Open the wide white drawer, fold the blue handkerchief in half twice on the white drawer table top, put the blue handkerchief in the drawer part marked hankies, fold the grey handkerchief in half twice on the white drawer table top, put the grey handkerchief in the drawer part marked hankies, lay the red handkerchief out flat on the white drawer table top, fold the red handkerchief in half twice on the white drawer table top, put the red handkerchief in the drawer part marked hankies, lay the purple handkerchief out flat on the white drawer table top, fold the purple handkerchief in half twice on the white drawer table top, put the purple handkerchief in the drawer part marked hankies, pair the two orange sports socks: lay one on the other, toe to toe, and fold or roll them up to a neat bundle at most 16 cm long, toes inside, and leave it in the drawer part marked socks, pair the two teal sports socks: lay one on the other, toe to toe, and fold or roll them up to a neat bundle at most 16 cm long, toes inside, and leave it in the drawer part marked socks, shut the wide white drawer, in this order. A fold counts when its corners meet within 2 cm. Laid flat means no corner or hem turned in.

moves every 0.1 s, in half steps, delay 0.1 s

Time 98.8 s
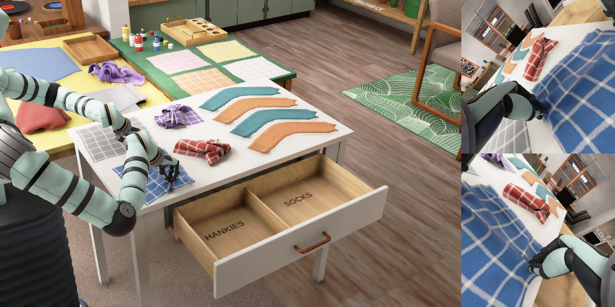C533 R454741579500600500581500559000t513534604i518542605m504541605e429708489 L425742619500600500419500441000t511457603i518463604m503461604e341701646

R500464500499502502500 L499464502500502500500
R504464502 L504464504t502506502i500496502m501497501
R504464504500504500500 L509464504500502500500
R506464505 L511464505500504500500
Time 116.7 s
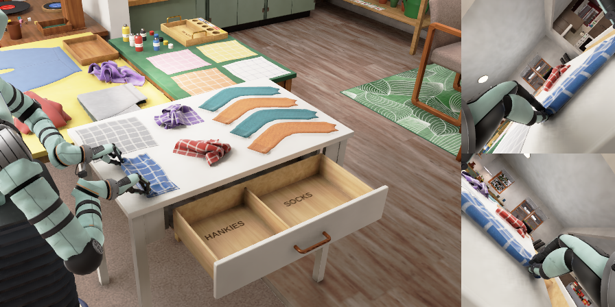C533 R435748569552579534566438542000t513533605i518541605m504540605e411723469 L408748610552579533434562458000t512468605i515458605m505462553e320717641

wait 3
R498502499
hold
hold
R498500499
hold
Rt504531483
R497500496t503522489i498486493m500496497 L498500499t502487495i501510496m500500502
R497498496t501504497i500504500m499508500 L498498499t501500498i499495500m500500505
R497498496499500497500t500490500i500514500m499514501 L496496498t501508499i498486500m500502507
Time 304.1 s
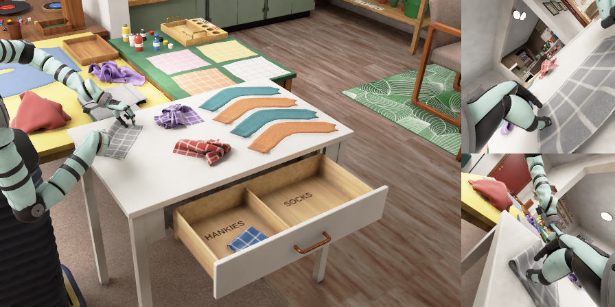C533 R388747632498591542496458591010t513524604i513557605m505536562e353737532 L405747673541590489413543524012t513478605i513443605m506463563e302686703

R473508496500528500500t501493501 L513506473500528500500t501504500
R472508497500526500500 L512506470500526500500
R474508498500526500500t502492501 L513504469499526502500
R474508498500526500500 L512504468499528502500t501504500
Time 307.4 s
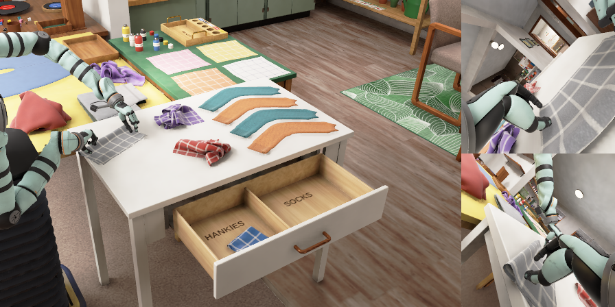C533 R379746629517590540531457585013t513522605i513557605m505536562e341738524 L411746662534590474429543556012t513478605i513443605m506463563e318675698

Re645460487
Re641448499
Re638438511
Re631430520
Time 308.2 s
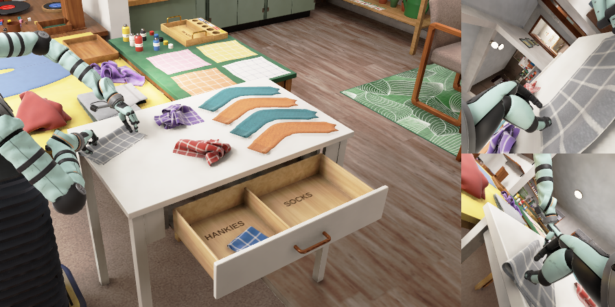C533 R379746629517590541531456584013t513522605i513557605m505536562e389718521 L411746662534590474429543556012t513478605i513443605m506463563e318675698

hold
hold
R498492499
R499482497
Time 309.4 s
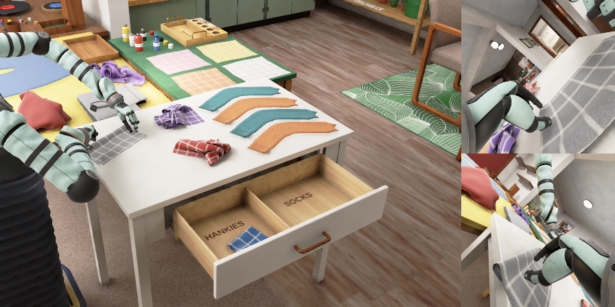C533 R380742629506590543511457590013t513522605i513557605m505536562e402703519 L411746662534590474429543556012t513478605i513443605m506463563e318675698

R507504495499472502500
R504504496499472502500
R502508496497476501500
R501512498497484501500 L494502499
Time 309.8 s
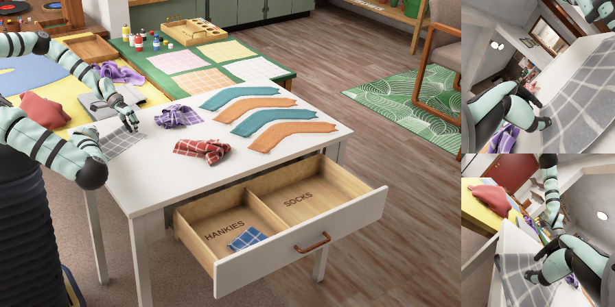C533 R382742628497590543493457590013t513522605i513557605m505536562e408693520 L411746662534590474429543556012t513478605i513443605m506463563e318675698

R498518499500492500500 L492502498499500502500
R496526498500496500500 L492504498
R495522497 L493506496
R495516497 L495508497
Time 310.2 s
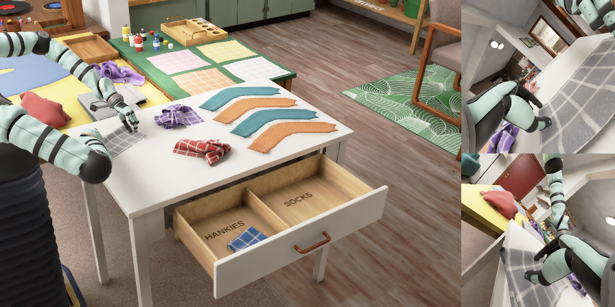C533 R382746628494591542487458590013t513522605i513557605m505536562e408693521 L410746662534590474429543556012t513478605i513443605m506463563e318675698

L495508497
R496506498 L495506497
hold
hold
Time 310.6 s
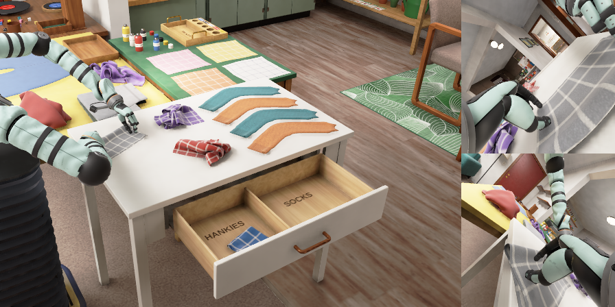C533 R382747628494591542487458590011t512523604i513557605m505536562e408694521 L410747662534591474429543556011t512477604i513443605m506463563e318676698

R493504501500504500500 L498504495499504502500t500502500
R487504503500510500500 L498504490499508502500t500503500
R482506504500514500500t501497500 L501504485500514500500
R479504505500516500500 L500504482500518500500t501504501
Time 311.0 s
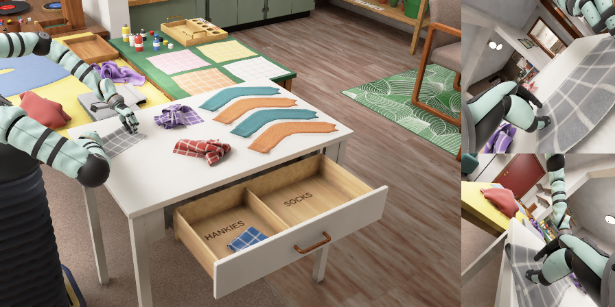C533 R381747628496591542490458590011t512524604i513557605m505536562e407696521 L410748661532591473430542558010t512476604i513443605m506463563e320675697

R479504505500518500500 L500504482500518500500
R479504505500520500500t501496501 L501502480500518500500t501505501
R479504505500518500500 L501504480500518500500t501505501
R481504506502518501500 L501504480500518500500t501505501
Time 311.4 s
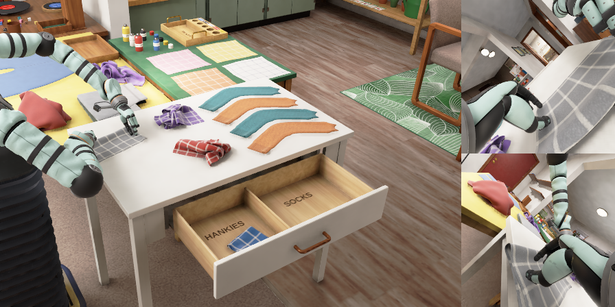C533 R378747630501591542502458591011t512523604i513557605m505536562e401705521 L411747658528591469439542567011t512476604i513443605m506463563e325675694

R483504507502518501500t502495501 L499504479500516500500t501505501
R483504507500518500500 L499504479500516500500
R483504507501518498500e478528522 L497504479500518500500
R484504505501518498500 L497504479500518500500
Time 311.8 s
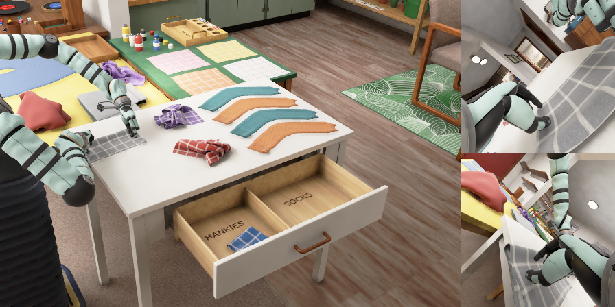C533 R375747631506591542514458590012t512523604i513557605m505536562e394714522 L412747654524591465448542574011t513477604i513443605m506463563e329675690

R487504504500514500500 L496504480500514500500t501505501
R489504504500510500500 L495504484500510500500
hold
hold
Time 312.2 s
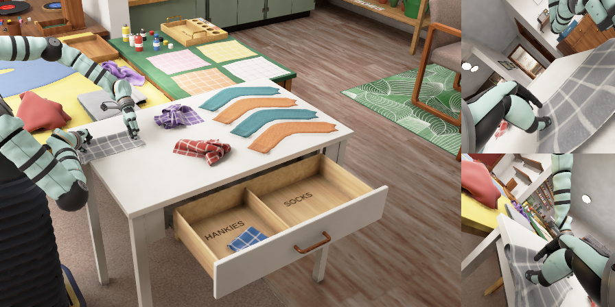C533 R373747632510591541523458588012t513522604i513557605m505536562e389719524 L413747651520591463456542579012t513478604i513443605m506463563e333676685

Rt502495501 L491504496
Lt500505502
Rt502493501i500501500 L491502496t500507502i500498500
R498496499 L491496496t500508501
R498486499t501492501 L491488496
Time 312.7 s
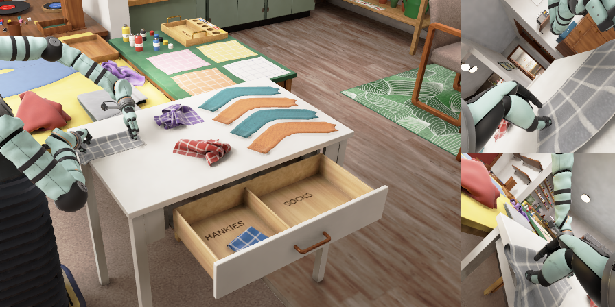C533 R373747632511591541524458588013t513521604i513558605m505536562e389720524 L413747651520591463456542580013t513478605i513442605m506463563e333676685

R496478500t500495501 L493476496
R494474499t499502500 L493468496498498499500t500500499
R496476496503500499500t499504499 L486470497496492498500t500496499
R496484489506498496500t499505499 L473474496495484497500
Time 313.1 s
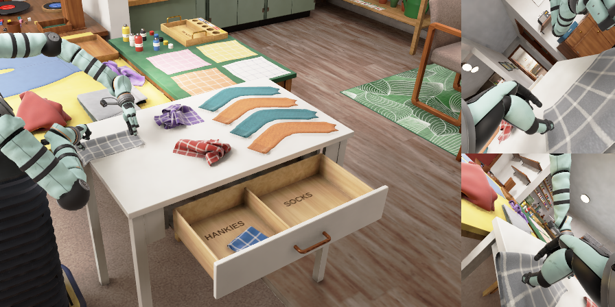C533 R373742633511591541524458587018t514516605i513558605m505536562e390719525 L413742651521590463455543578019t513484605i513441605m506463563e332672687

R496488480511496496500 L451476496494478495500t500497500
R495492473511496496500 L427478495493474492500
R495494466511496496500 L409482490490472493500
R494498463513496497500 L402486487490472493500
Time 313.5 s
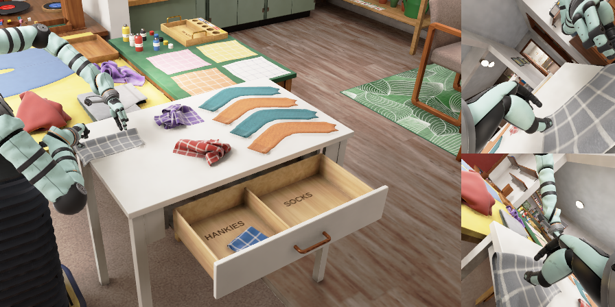C533 R373739627512586549520450584015t513520604i513558605m505536562e389717516 L399736650533587464442549565016t513480605i513441605m506463563e312670703

R495500464513494497500 L406494482489472490500
R496504467513494497500e501482462 L411500480490474488500
R500506469514496498500e494486463 L413506477490474488500
R500508469515496496500e485492463 L412508474489474486500
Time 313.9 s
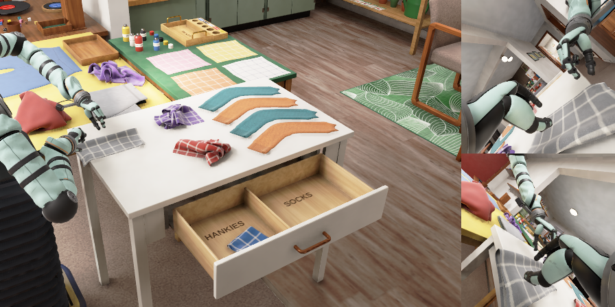C533 R372738621511582556516442580015t513520604i513558605m505536562e387716507 L382735647545583466435556551016t513480605i513441605m506463563e291680708

R498508468515496496500 L412510474490474484500
R497510470515494496500 L419512475489474486500
R498510472515494496500 L430514479489474486500
R498512472514496498500 L442516482492476485500
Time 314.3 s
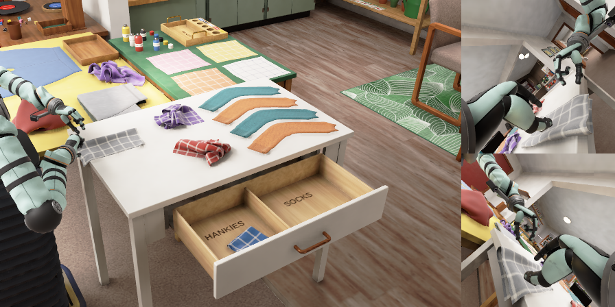C533 R373739614511574567511432573015t513520604i513558605m505536562e377715494 L363736642560574472433567532016t513480605i513441605m506463563e254707693

R500518473512496499500 L452522485494482486500
R500522478510498498500 L461530489495488488500
R499528479510500498500 L467540490496490489500
R498532481510498498500 L472544493496492489500
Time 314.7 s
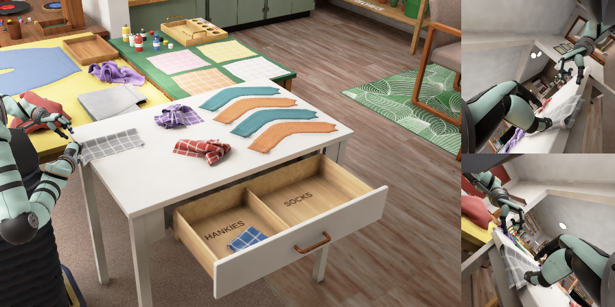C533 R373743610510569572509427568015t513520604i513558605m505536562e366718489 L355740640569568476436573523016t513480605i513441605m506463563e241714680

R499528484508498497500 L480538495497494492500
R499522488507500499500 L488528496498494495500
L495516497
hold
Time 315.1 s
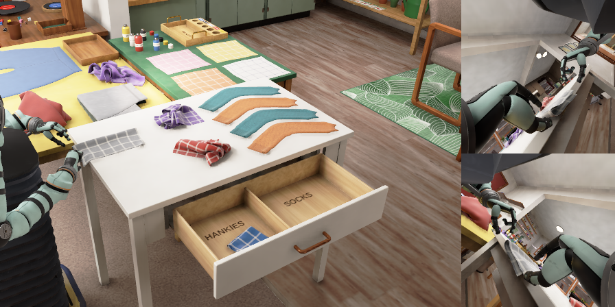C533 R373747607510564576508423564015t513520604i513558605m505536562e348724489 L352747640574564478439577518016t513480605i513441605m506463563e235719669

L498502499
hold
R497502496
hold
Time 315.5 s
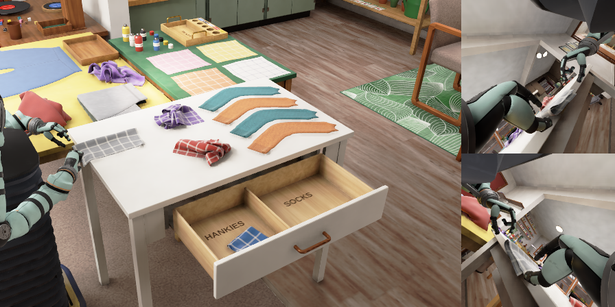C533 R373748608510564576508423564015t513520604i513558605m505536562e347724489 L352747640574564478439577518016t513480605i513441605m506463563e235719668

R498504499t500493500i500507500 L499504497t500505500i500495500
R499508502t500488500i500512500 L504506497t500511500i500489500
R500510504t500483500i500517500 L508510497t500515500i500485500
R500512509t500486500i500513500 L512512495t500515500i500486500
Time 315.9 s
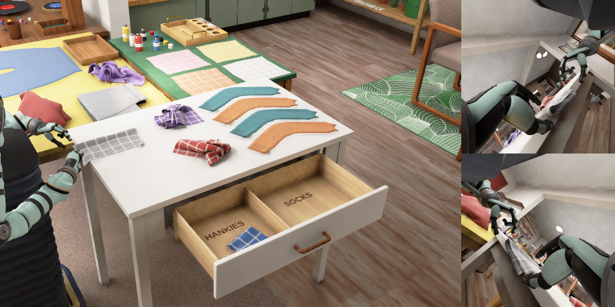C533 R373749608510564576508423564031t513510605i513570605m505536562e346725490 L353749640573564478439577518029t513489605i513432606m506463563e236720668

R501514512 L513512493500502500500
R501514512 L512512495
R501512512 L513512496
R501510512 L514510494
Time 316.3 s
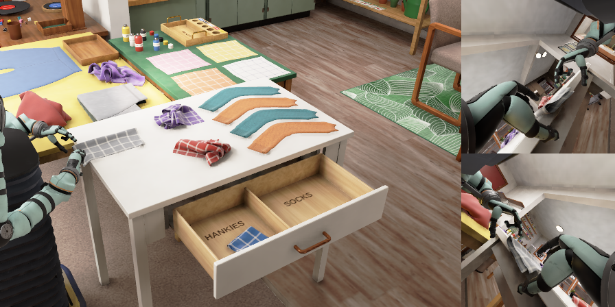C533 R374751611510564576508423564043t513501605i513577605m505536562e346726493 L356751639573564477439577519043t513499605i513423606m506463563e239722668

R501508512 L514508494
R500506513 L514504494
R502504514 L514504494
R502504514 L515504492
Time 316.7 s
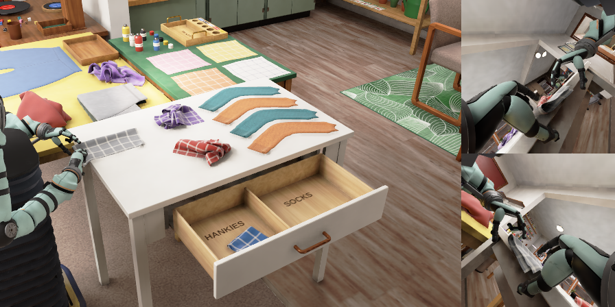C533 R375752614510564576508423564043t513501605i513577605m505536562e348728496 L360752638573564477439577519044t513500605i513423606m506463563e242724668

R499504515 L515502492
R499502515 L515502492
R501502516 L515502492
R500502518 L517500493
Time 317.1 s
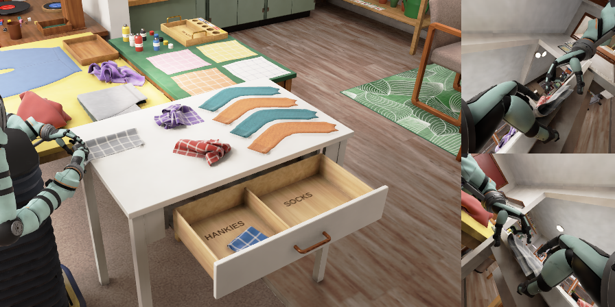C533 R375752618510564576508423564043t513501605i513577605m505536562e350729499 L364752636573564477439577519044t513500605i513423606m506463563e246726667

R499502515 L513500496
R499502511 L509502496
R499500506 L504502496
hold
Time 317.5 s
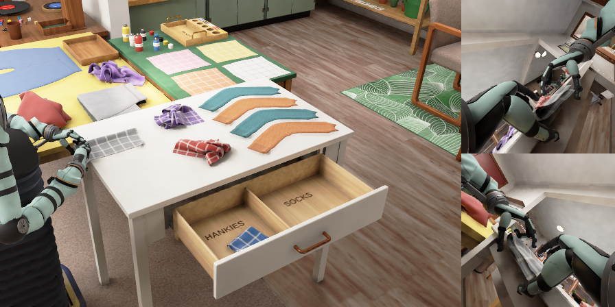C533 R376752622510564576508423564043t513501605i513577605m505536562e353730502 L367752635573564477439577519044t513500605i513423606m506463563e249727667

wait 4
R496502498
hold
hold
hold
Rt500505500i500494500 L496500498t500497500i500504500
R497502496 L494500499
R496500494i500494500 L493500501
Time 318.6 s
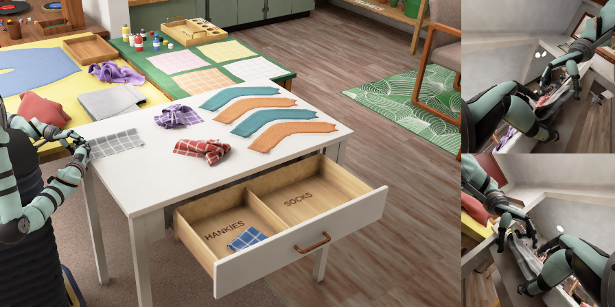C533 R375752622510564576508423564042t513502605i513576605m505536562e353730502 L367752635573564477439577519043t513499605i513424606m506463563e250727667

R497500492t500504500i500494500 L493498501t500497500i500504500
R497500492i500494500 L494498499i500504500
R498500495500498500500t500503500i500495500 L494500499t500497500i500504500
R498500495t500503500i500495500 L494500499t500497500i500504500
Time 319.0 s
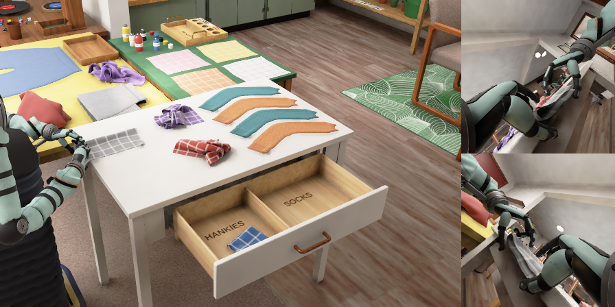C533 R375752621510564576508423564032t513507605i513568605m505536562e353730501 L366752636573564477439577519037t513496605i513429606m506463563e249727667

R499500493t500504500i500495500 L493500501i500504500
R497498492t500504500i500496500 L493500501t500497500i500505500
R496498494t500505500i500496500 L493500501t500497500i500505500
R496500494t500505500i500496500 L492500498t500497500i500505500
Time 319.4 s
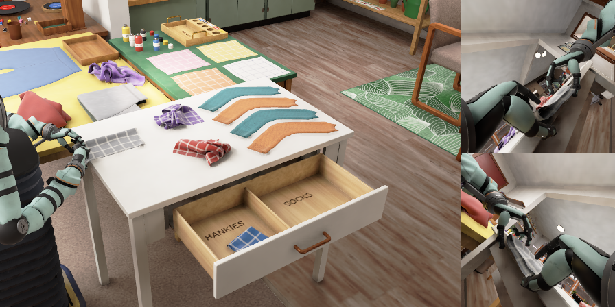C533 R375752620509564576508423564026t513511605i513562605m505536562e353729500 L365751636573564477439577519032t513493605i513434606m506463563e248726667

R498500495t500505500i500496500 L492498498t500497500i500506500
R498500495t500505500i500496500 L493498501502500501500t500496500i500506500
R499500493t500505500i500496500 L493500501t500496500i500506500
R497500492t500505500i500496500 L494500499t500495500i500506500
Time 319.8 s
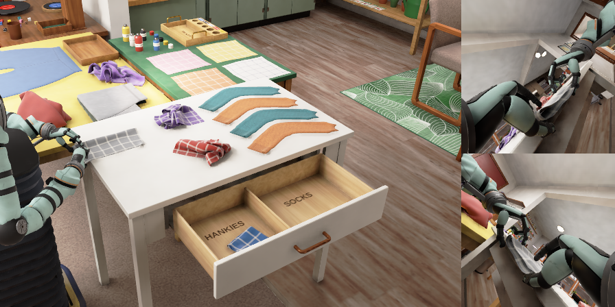C533 R375751619509564576508423564017t513517605i513557605m505536562e353729499 L363751637573565478438576519023t513488605i513442606m506463563e246725668

R496500494t500505500i500496500 L494500499t499495500i500506500
R496500494t500505500i500496500 L494500499t499495500i500506500
R498500495t500505500i500496500 L493500501t500494500i501507500
R498500495t499505500i500495500 L493500501t500494500i501507500
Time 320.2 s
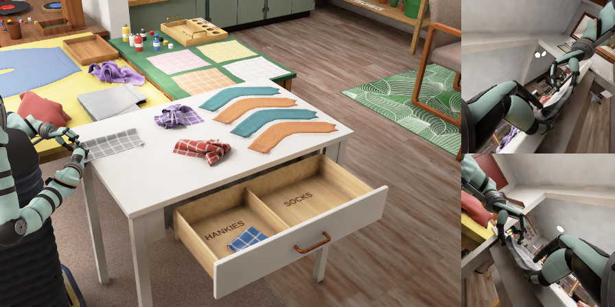C533 R375751618509564576508423564010t513522605i513553605m505536562e353728498 L363751637573565478438576519016t513483605i513448606m506463563e245725668

R496500494t499505500i500495500 L494500499t500494500i501507500
Rt500505500i501495500 L495500497t500494500i501507499
R497502496t500505500i500495500 L496500498t500494499i501507498
Rt500505500i500495500 Lt500494499i501506498
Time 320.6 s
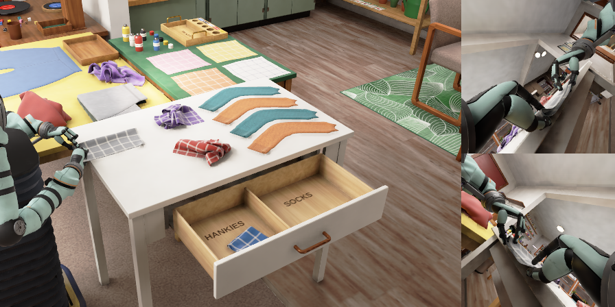C533 R375750617509564576508423564001t512528605i513547606m505536562e353728497 L362750637573565478438576519005t513477605i514456606m506463563e245724668

Rt500505500i501495499 Lt500494500
Rt500506500i501494498
Rt500507499i501494498 Lt500494500
Lt500493499
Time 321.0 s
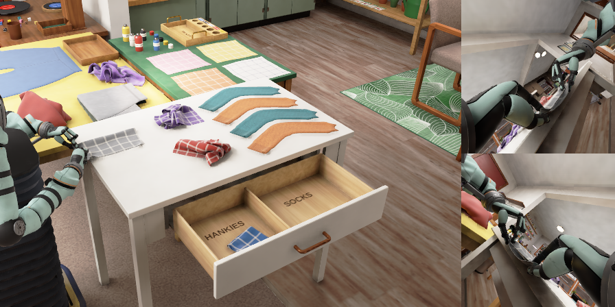C533 R375750617509564576508423564000t512530606i514542605m505536562e352728497 L362750637573565478438576519000t512472605i515459605m506463563e245724668

Rt501515495i502489495m500500498 Lt500492499
Rt502521492i503483492m500500497 Lt501495499i500499500
Rt503523491i504481491 Lt501490497i501506498m500500499
Rm500500497 Lt502484494i502514494m500500497
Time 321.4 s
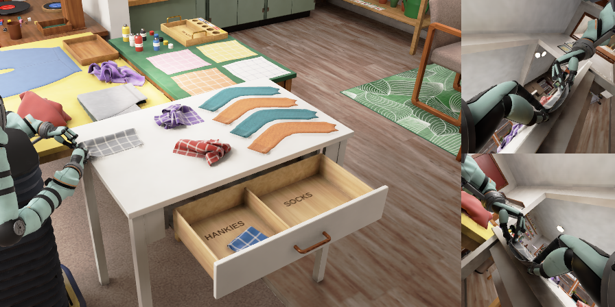C533 R375750617509564576508423564000t512532605i514541605m505537560e352728497 L362750637573565478438576519000t512469605i514456605m506463563e245724668

Rt503521492m500500497 Lt502481492i503518492
Lm500500497
Rm500500497 Lt502482493m500500497
hold
Rm500500497 Lm500500497
hold
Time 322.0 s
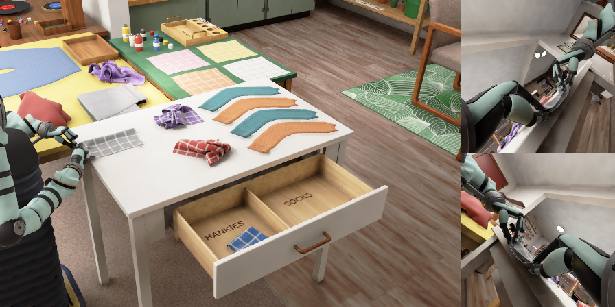C533 R375750617509564576508423564000t511533605i514542605m505537555e352728497 L362750637573565478438576519000t511468605i514457606m506463558e245724668

Rm500501498 Lm500500497
hold
R498500499m500501499 Lm500500498
R498494499497502501500 L498494499499498502500m500499498
R500486500495504502500 L498486499498496504500
R502476501494506504500 L500478500499494506500
